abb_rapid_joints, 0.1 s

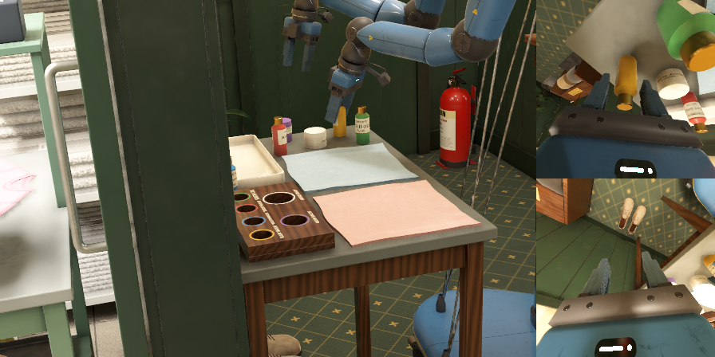R joints 32 11 102 6 -102 -74, 474 -435 141, 21 0 -98, -67 72 -14, 56. L joints -54 16 78 -6 -75 17, 411 -195 58, 27 -20 -94, 61 79 0, 54. Torso joints 756. Base. Camera 764 1792 649, -8 -93 -35, -99 11 -7
T_ROB_R: MoveAbsJ [32.2,10.7,102.0,6.4,-102.4,-73.8], vmax, fine, tool0;
T_ROB_R: g_MoveTo 56.0;
T_ROB_L: MoveAbsJ [-53.6,15.8,78.4,-5.9,-75.1,16.7], vmax, fine, tool0;
T_ROB_L: g_MoveTo 54.0;
Set_torso [756.3];
Set_base [0.0,0.0,0.0];

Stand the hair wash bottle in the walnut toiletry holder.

T_ROB_L: MoveAbsJ [-53.6,15.9,76.7,-6.0,-73.5,16.9], vmax, fine, tool0;
T_ROB_L: g_MoveTo 14.0;
Set_base [0.1,0.2,0.0];
